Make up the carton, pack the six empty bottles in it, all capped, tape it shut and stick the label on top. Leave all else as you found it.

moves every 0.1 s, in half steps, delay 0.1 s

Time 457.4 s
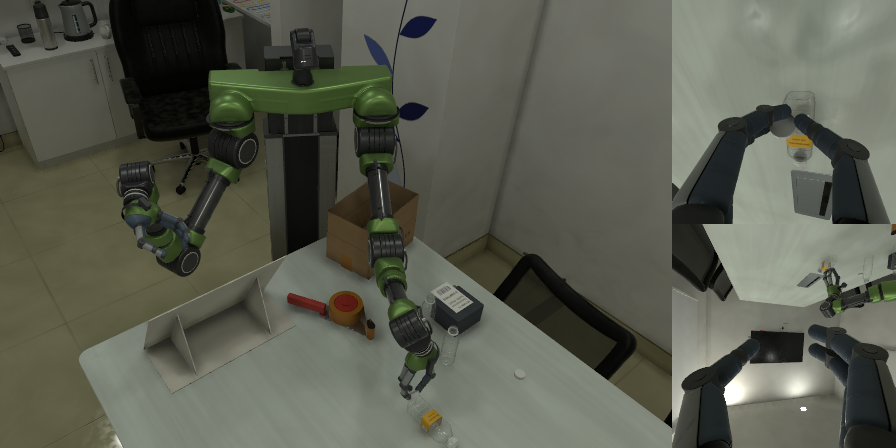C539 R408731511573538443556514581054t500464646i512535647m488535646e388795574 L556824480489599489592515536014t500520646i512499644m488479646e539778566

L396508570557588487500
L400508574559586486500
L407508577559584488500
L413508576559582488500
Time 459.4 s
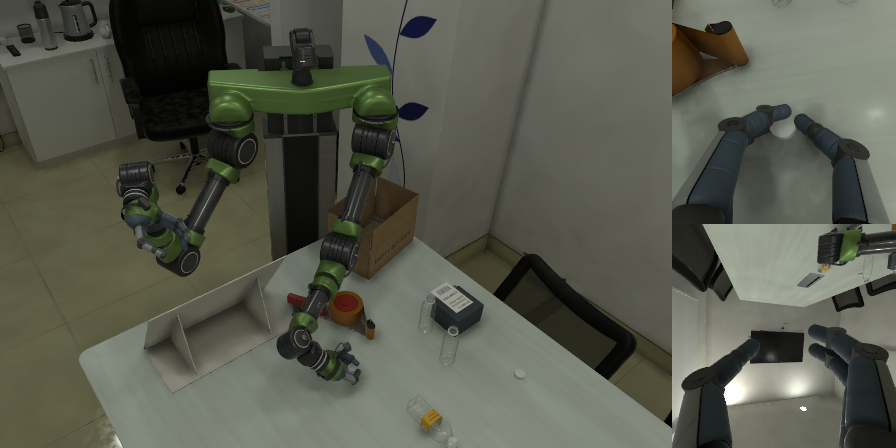C539 R407731511573538443556514581054t500464646i512535647m488535646e388795574 L521842510558565549550519416014t500520645i512499644m488478646e510790578

Lt500502500i500497500m500498500
Lt500504500i500496500m500497500
Lt500505500i500495500m500496500
Lt500513500i500478502m500489500
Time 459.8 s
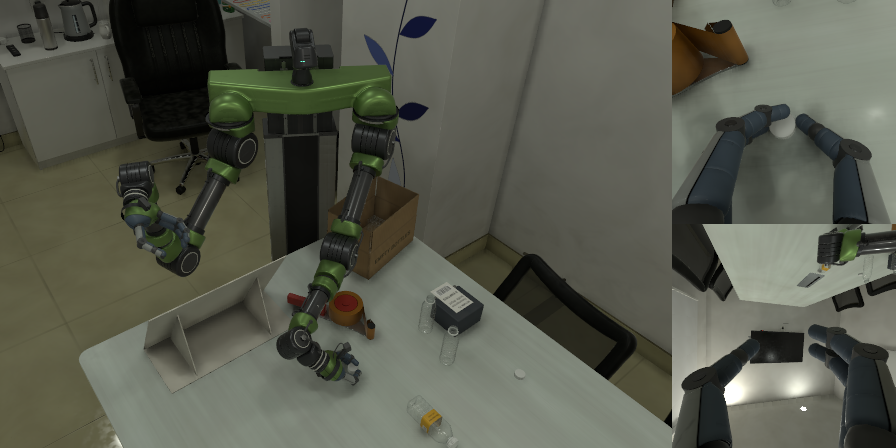C539 R407731511573538443556514581054t500464646i512535647m488535646e388795574 L521842510558565549550519416020t500523645i512496644m488475646e510790578

Lt500516500i500474503m500489500
Lt500516500i500477502m500494500
Lt500513500m500499500
Lt500510500m500502500
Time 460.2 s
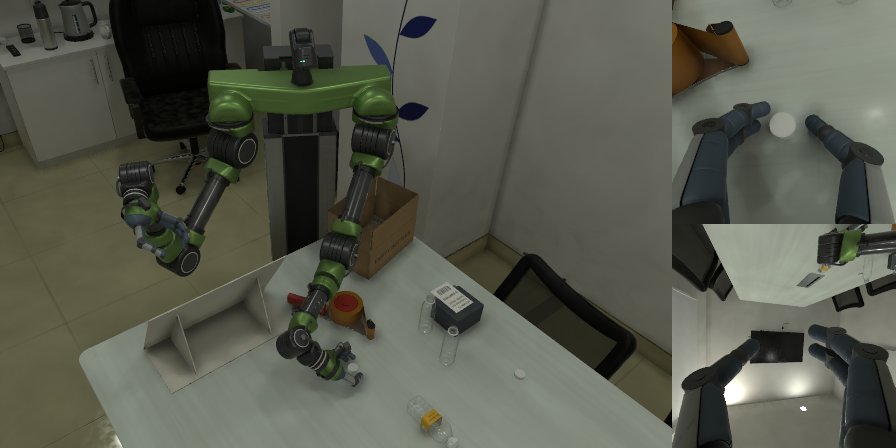C539 R407731511573538443556514581054t500464646i512535647m488535646e388795574 L521842510558565549550519415051t500537645i512470646m488466646e510790578

hold
Li500499500
Lt500504500
L504504504t500503501
Lt500502501
hold
L496486496t500501501
L480456484t500501501
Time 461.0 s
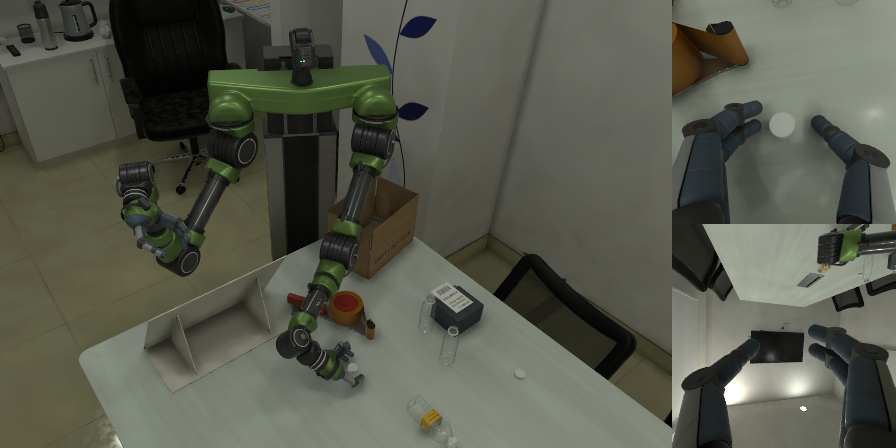C539 R407731511573538443556514581054t500464646i512535647m488535646e388795574 L521841510558565549550519415054t500539645i512468646m488468646e510790578

L465424471t500500501
L454404464t500494500
L489412467496492502500
L552436473490476505500
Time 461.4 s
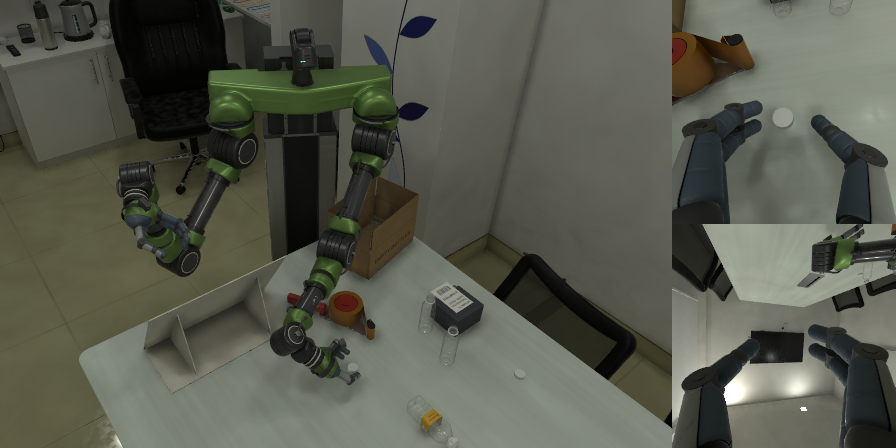C539 R407731511573538443556514581054t500464646i512535647m488535646e388795574 L515829504558565549550519416051t500536646i512468646m488468646e506780572

L615462481483460508500t500499499i500501500m500501500
L651480484479452510500t500496499i500503500m500504500
L663488487477450510500t500498500i500500501m500501500
L663488487475452508500i500499500
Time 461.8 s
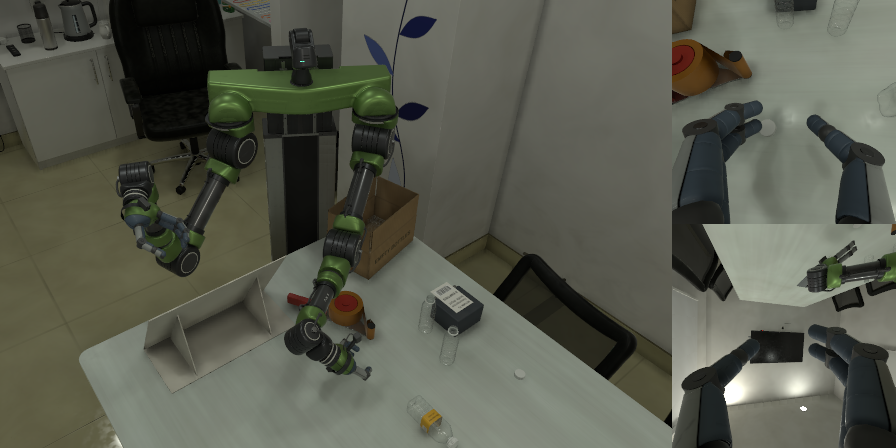C539 R408731511573538443556514581054t500464646i512535647m488535646e388795574 L532824501544572553565515426046t500533645i512470646m488469646e518780568

L661488487475454508500
L662488489472456507500m500499500
L664488491470456507500
L664490495470458507500
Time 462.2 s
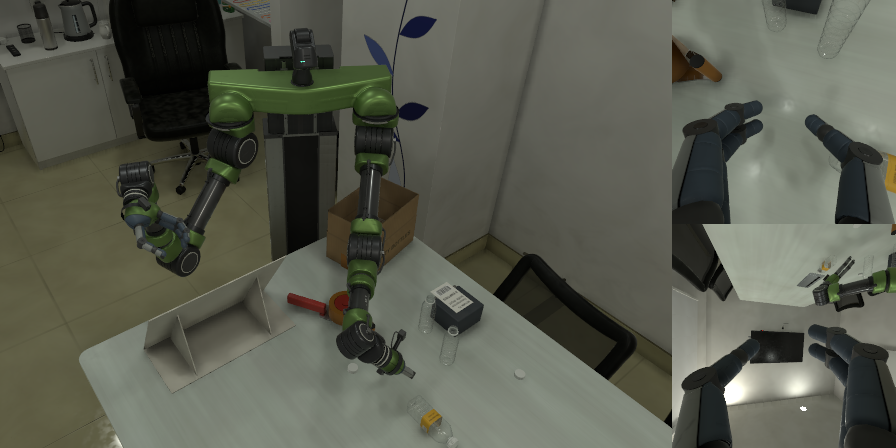C539 R407731511573538443556514581054t500464646i512535647m488535646e388795574 L560823498525583551584508446047t500532646i512468646m488469646e534779566

L665490499468458505500
L663492503468458505500
L662492509468458503500
L662492515466460503500
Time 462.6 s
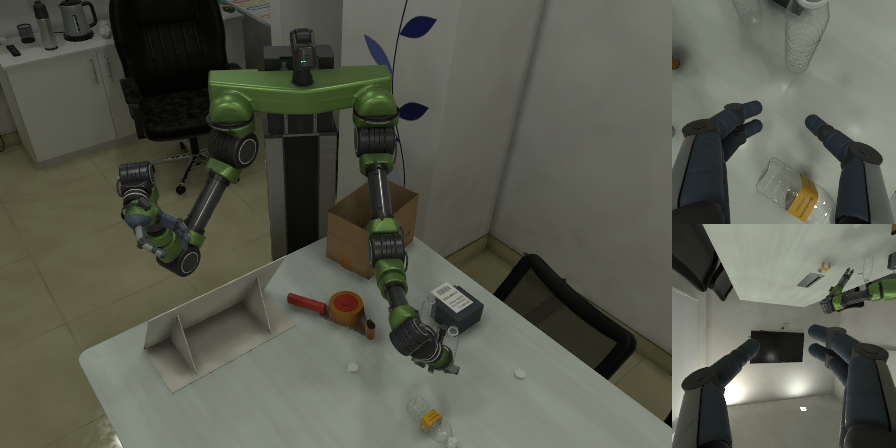C539 R407731511573538443556514581054t500464646i512535647m488535646e388795574 L583822497512590542593504464047t500532646i512468646m488469646e549777566

L661494521466460503500
L661496529466462501500
L660496533466462501500
L658498540466462499500
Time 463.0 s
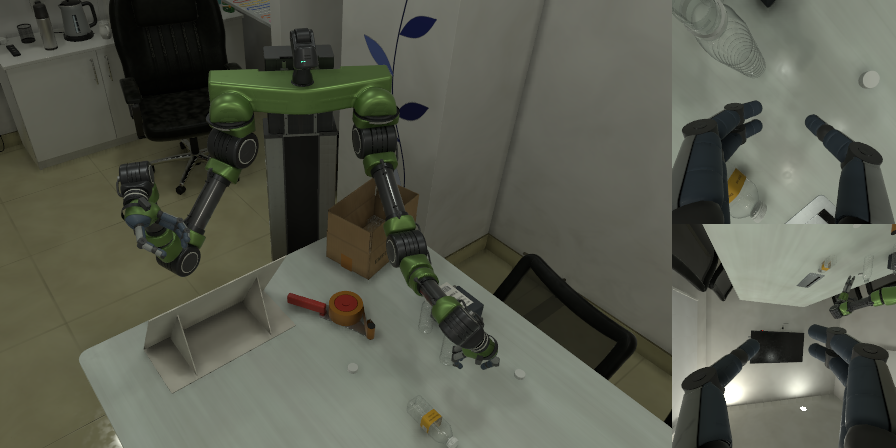C539 R407731511573538443556514581054t500464646i512535647m488535646e388795574 L609821500503597526599501485047t500532646i512468646m488469646e564778570

L657498544464462499500
L655496548462462498500
L628496542468470497500
L581496529
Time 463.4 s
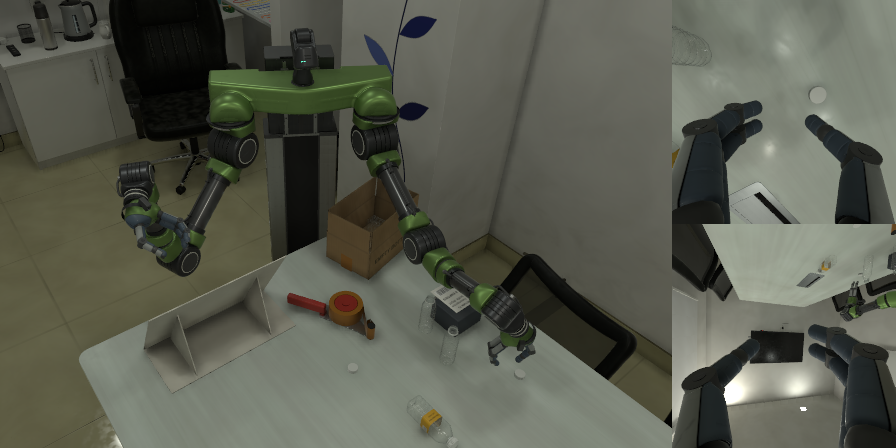C539 R408731511573538443556514581054t500464646i512535647m488535646e388795574 L634821506499600506600500506047t500532646i512468646m488469646e577779577

L537498513
hold
hold
L498498502
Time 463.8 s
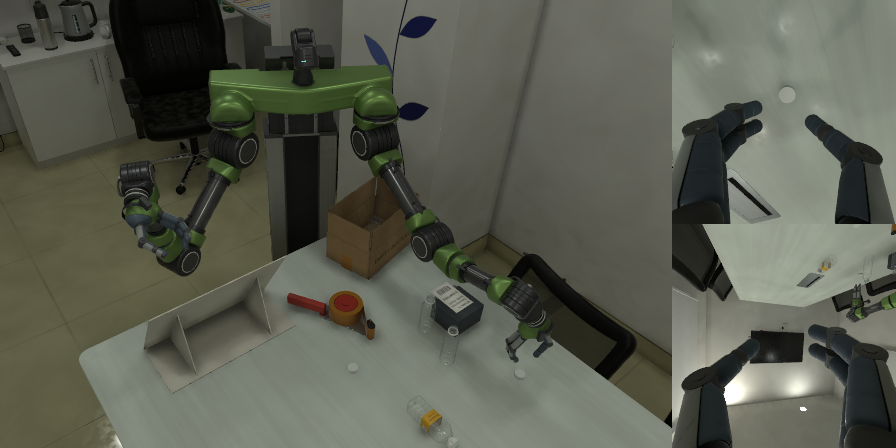C539 R408731511573538443556514581054t500464646i512535647m488535646e388795574 L642821508500600500599500512047t500532646i512468646m488469646e579779578

L498504504
L503536508
L507572511500498500500t500496500i500504500m500504500
L509604513t500495500i500505500m500505500
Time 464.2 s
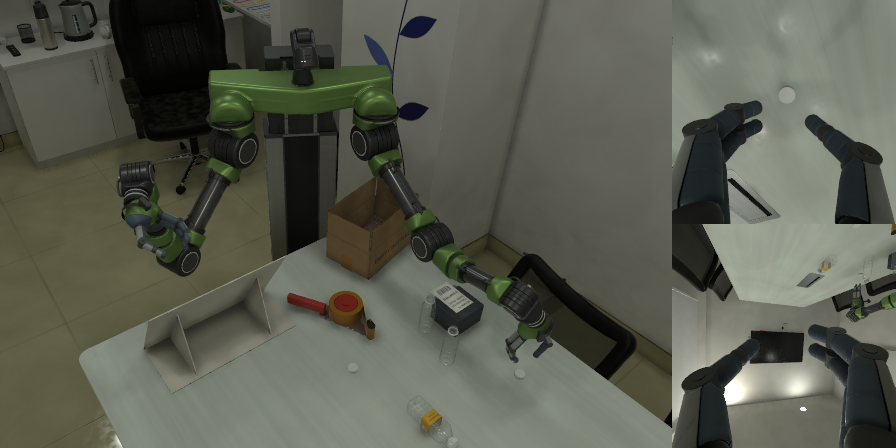C539 R408731511573538443556514581054t500464646i512535647m488535646e388795574 L642826508500600500599500512046t500532646i512469646m488469646e579780579

L507610511t500495500
L503588508t500495500i500505500m500505500
L501556506t500495500i500505500m500505500
L500526504t500495500i500505500m500505500
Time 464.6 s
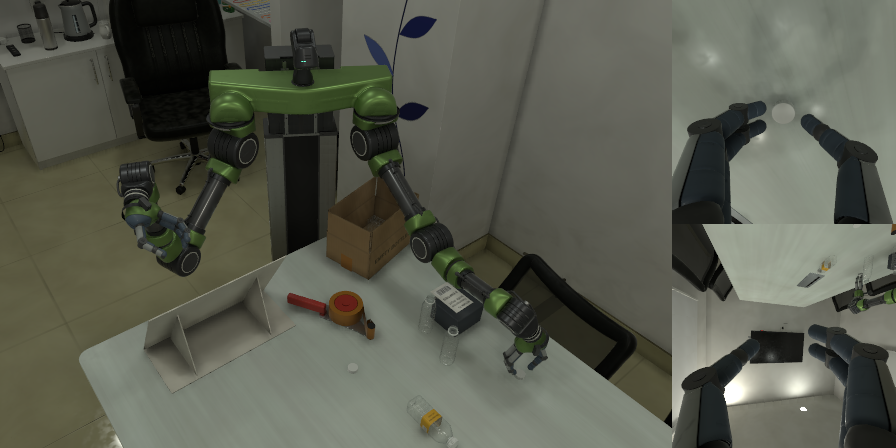C539 R408731511573538443556514581054t500464646i512535647m488535646e388795574 L643841509500600501599500513033t500525646i512475646m488475646e579781580

Lt500495500i500505500m500505500
Lt500495500i500505500m500505500
L498498502t500498500i500505500m500501500
Lt500500499i500505500m500499500
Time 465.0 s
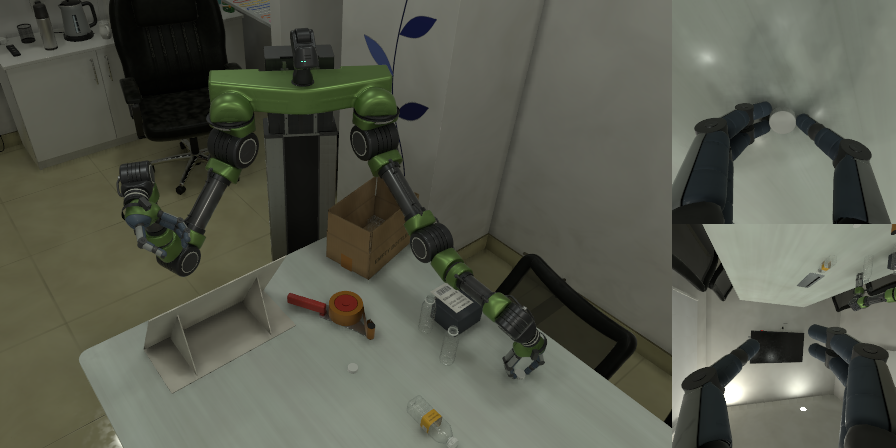C539 R408731511573538443556514581054t500464646i512535647m488535646e388795574 L643842509500600500599500512025t500521646i512481646m488478647e579781580

Lt500501500i500505500
Li500505500
Lt500496499i500501499m500503499
Lt500491497i500503498m500506498
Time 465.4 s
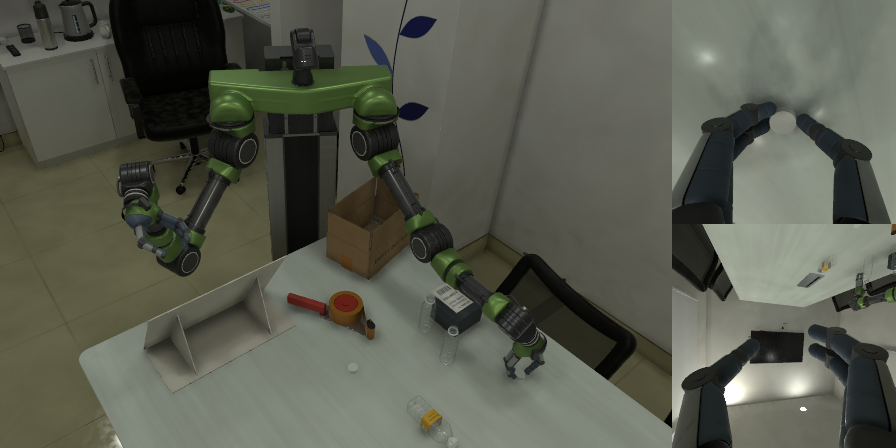C539 R408731511573538443556514581054t500464646i512535647m488535646e388795574 L643842509500600500599500512025t500523646i512484647m488478647e579781580

hold
Li500504499m500506499
Lt500492497i500505498m500508498
Lt500491497i500507498m500509498
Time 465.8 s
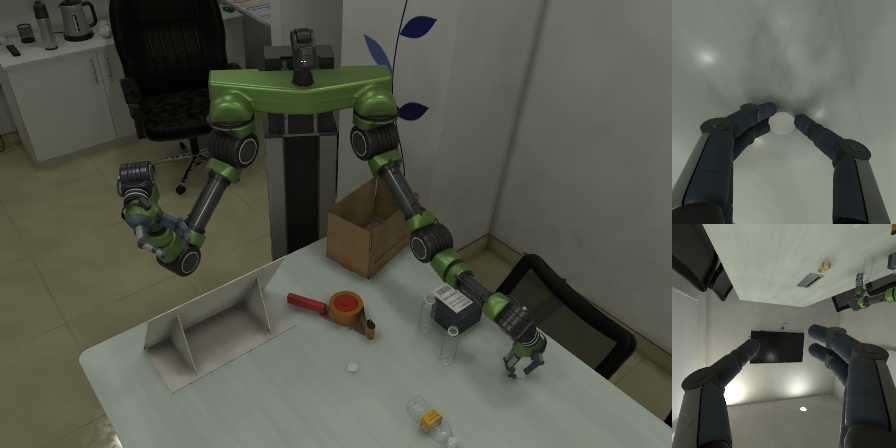C539 R408731511573538443556514581054t500464646i512535647m488535646e388795574 L643842509500600500599500512022t500520645i512483646m488478647e579781580

L498498502
Lm500509497
Li500506498
hold
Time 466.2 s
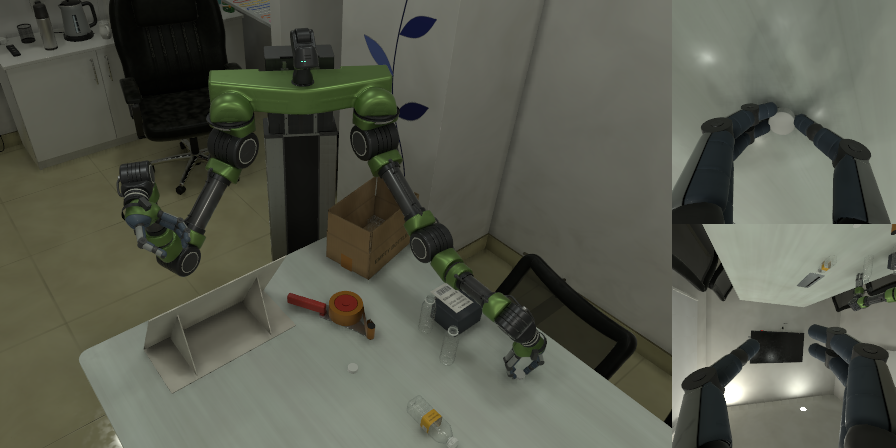C539 R408731511573538443556514581054t500464646i512535647m488535646e388795574 L643842509500600500599500512021t500519644i512484646m488478646e579781580

hold
L498486502
L500468502498500500500
L500440502
